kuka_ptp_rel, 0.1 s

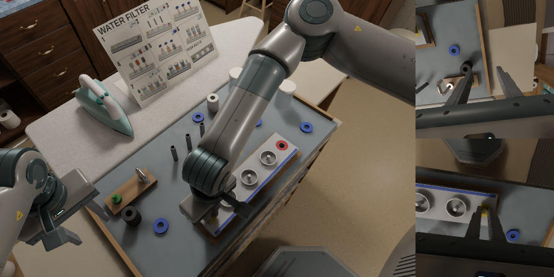R joints 99 -5 -107 99 -84 71 -77, 459 154 67, 0 0 -100, 1 100 0, 15. L joints 111 55 -111 100 -80 85 -138, 600 377 176, 0 0 -100, 0 100 0, 58. Torso joints 745. Base. Camera 304 285 738, 41 -37 -83, -70 -71 -3

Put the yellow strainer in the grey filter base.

R: PTP_REL {A1 -0.08, A2 0.02, A3 -0.08, A4 0.02, A5 -0.10, A6 -0.06, A7 0.02}
R: GRIP(9.5)
